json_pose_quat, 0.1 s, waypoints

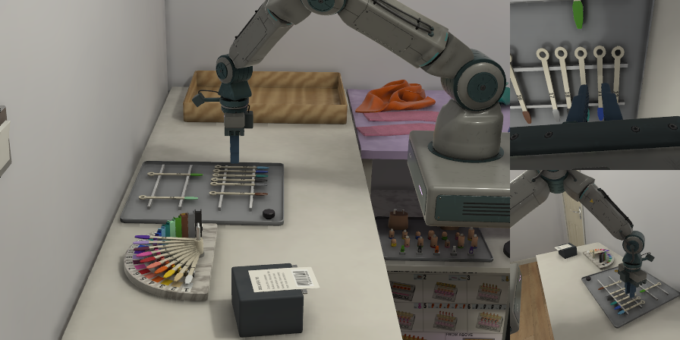R 587 -147 57, 0 0 -100, 7 -100 0, 17. Base. Camera 433 1792 806, 5 -93 -37, -100 -5 0
{"arm": {"position": [0.587, -0.147, 0.057], "rotation": [0.002, 0.999, 0.036, 0.000], "gripper": 0.017}, "base": [0.000, 0.000, 0.000]}

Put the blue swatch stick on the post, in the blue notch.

{"arm": {"position": [0.586, -0.153, 0.055], "rotation": [0.002, 1.000, 0.015, -0.001]}, "base": [0.000, 0.000, 0.001]}
